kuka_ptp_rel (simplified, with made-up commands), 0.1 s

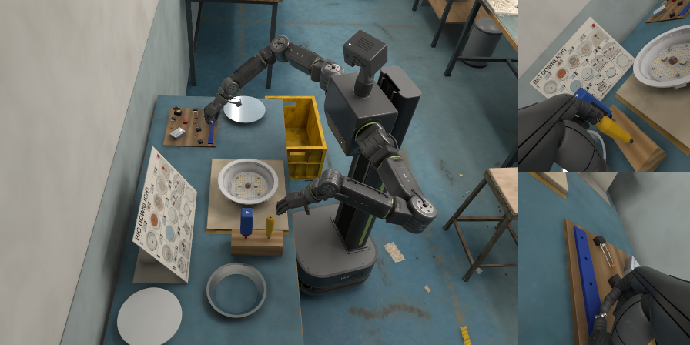R joints 87 71 -118 84 106 -17 -32, 550 -424 3, 15 -11 -98, 86 51 7, 1, tips 15 28 90, 15 47 92, 6 37 60, -8 34 53, -18 33 48. L joints 130 94 -115 126 91 -66 9, 418 331 224, 0 0 -100, -91 42 0, 81, tips 13 10 103, 18 -89 104, 3 -90 105, -11 -90 102, -24 -88 86. Torso joints 691. Base. Camera 847 1167 1410, -22 -64 -74, -96 28 5

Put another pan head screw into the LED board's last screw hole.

R: PTP_REL {A1 0.39, A2 0.21, A3 0.08, A4 0.23, A5 -0.35, A6 -0.43, A7 0.33}
R: GRIP(0.0)
